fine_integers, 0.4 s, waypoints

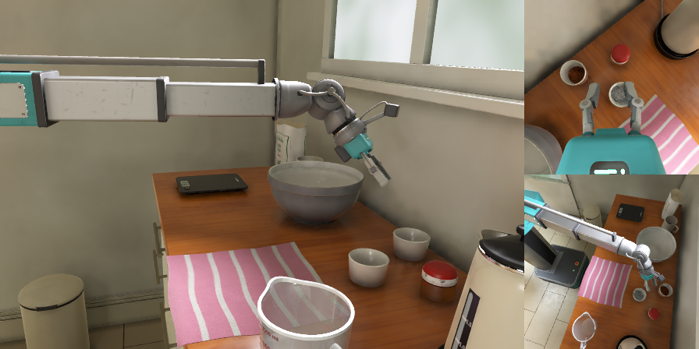R 989 -242 206, 49 -46 -74, -62 -78 8, 35. Camera 522 -933 446, 29 92 -28, 96 -29 2
98941,-24171,20620,25404,-8375,9355,3481

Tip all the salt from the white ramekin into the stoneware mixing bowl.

98942,-24218,10185,25247,-8311,9584,3481
